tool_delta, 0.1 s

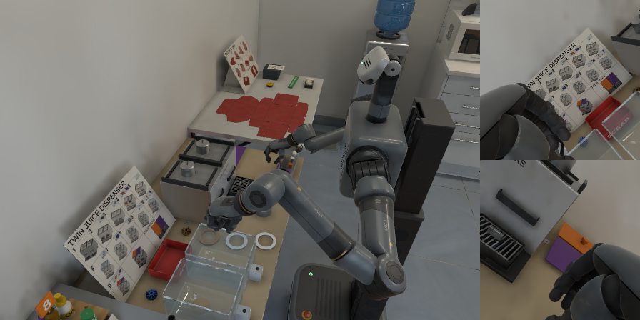R 166 1013 1383, -16 99 4, -94 -17 30, 16, tips 17 31 124, 25 63 125, 6 63 124, -13 40 66. L -41 739 695, -8 100 3, 91 9 -41, 17, tips 17 -30 123, 25 -64 124, 6 -63 125, -13 -40 66. Base. Camera 1115, 0 59 81, 100 -1 0

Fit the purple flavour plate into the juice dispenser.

R481480499509498502499t500500500i500500500m500500500r500500500 L500500500t500500500i500499500m500501500r500500500 B500500500
